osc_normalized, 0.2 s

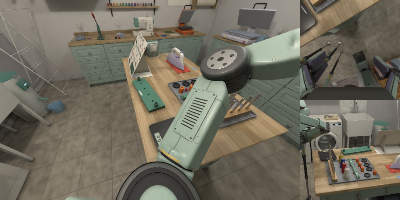R 353 -412 1146, 0 0 -100, 0 -100 0, 120. Base. Head 11 44. Camera 236 14 1351, 70 13 -70, 18 -98 0

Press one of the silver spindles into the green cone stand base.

[0.000, 0.000, 0.000, 0.000, 0.000, 0.000, -1.00, 0.049, -0.213, 0.079, 0.000, 0.000]
